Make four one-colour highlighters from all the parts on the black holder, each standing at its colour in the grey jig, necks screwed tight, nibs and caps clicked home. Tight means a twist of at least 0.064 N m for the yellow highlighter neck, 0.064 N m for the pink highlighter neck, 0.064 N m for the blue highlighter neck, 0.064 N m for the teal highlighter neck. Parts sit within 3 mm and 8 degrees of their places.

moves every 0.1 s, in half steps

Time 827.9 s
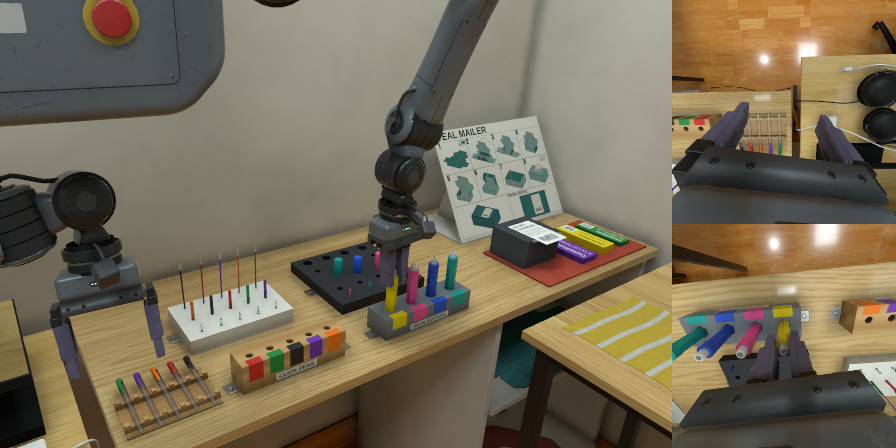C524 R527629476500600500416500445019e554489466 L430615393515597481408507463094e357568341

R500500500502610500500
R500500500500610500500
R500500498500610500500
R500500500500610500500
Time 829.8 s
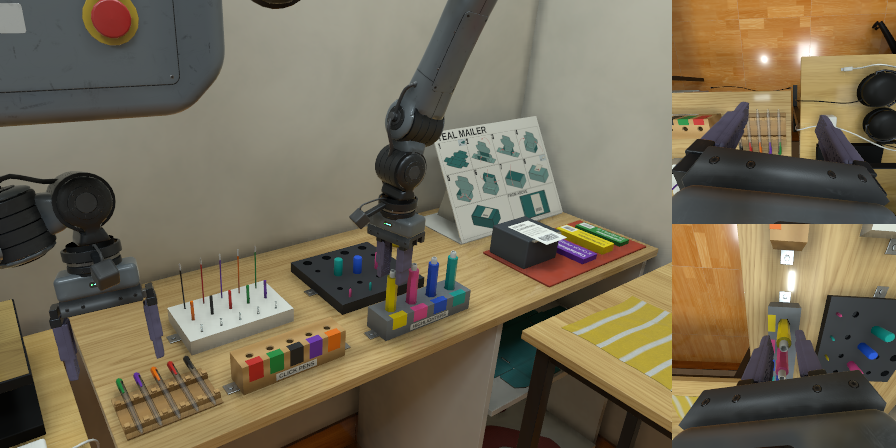C524 R527625476500600500426500568032e554487466 L430615393515597481408507463094e357568341

R503458520500470500500
R503486538500440500500
R504518559500422500500
R504542577500416500500
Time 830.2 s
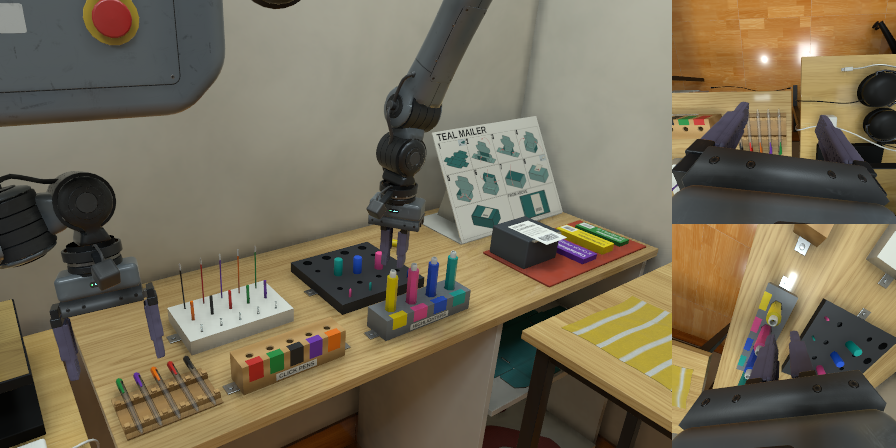C524 R528623483500600500406500535019e554484466 L430615393515597481408507463094e357568341

R506554587500414500500
R508556585500414498500
R506552579500420498500
R504546569500428500500
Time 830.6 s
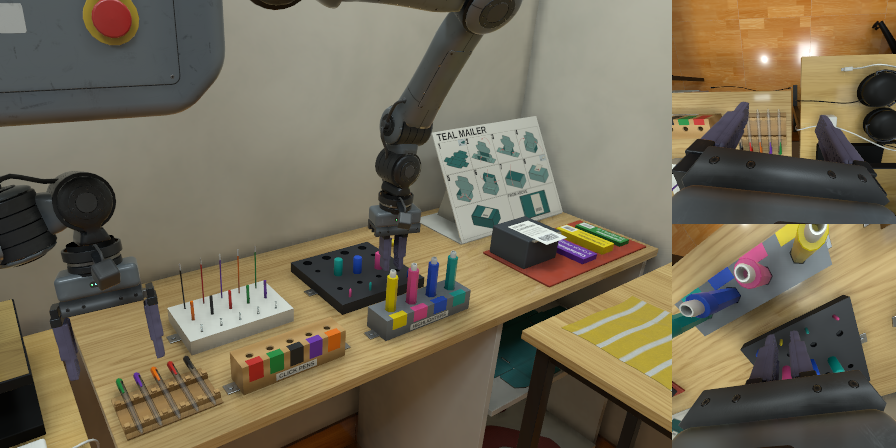C524 R529635502500600500404500472019e552502470 L430615393515597481408507463094e357568341

R503536549502446500500
R503526530502464500500
R503514512500482500500
hold
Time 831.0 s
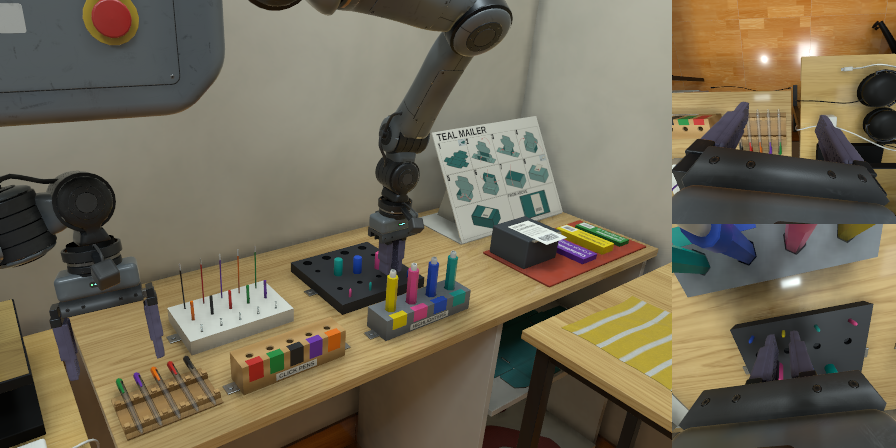C524 R530641509500600500417500445019e549510471 L430615393515597481408507463094e357568341

hold
hold
R502522500
R502540500500500498500
R498532499
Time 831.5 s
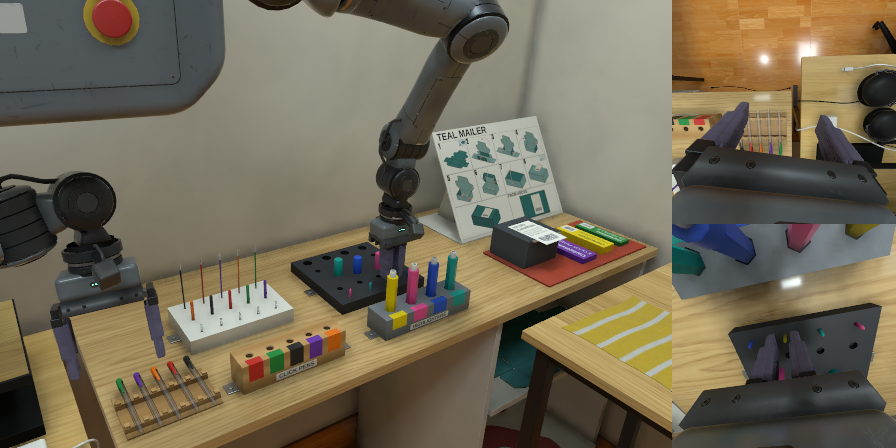C524 R530645509500600500417500445019e548514472 L430615393515597481408507463094e357568341

R500512500
R502502501
hold
R498500500502500500481
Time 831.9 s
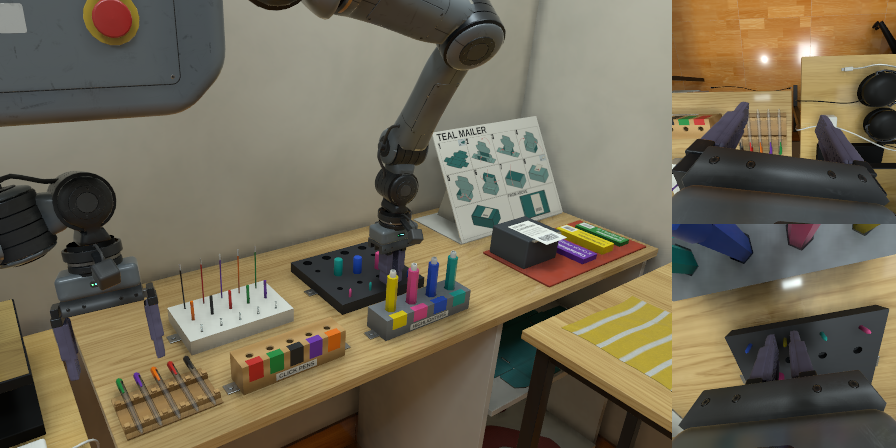C524 R530647509501600500417500445019e548515472 L430615393515597481408507463094e357568341

hold
R500500500500500500500
hold
hold
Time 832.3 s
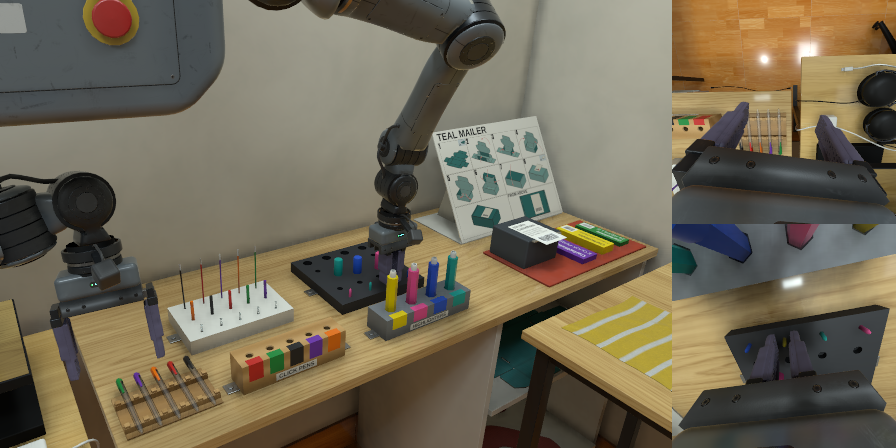C524 R530647509501600500417501445019e548515472 L430615393515597481408507463094e357568341

hold
hold
hold
hold
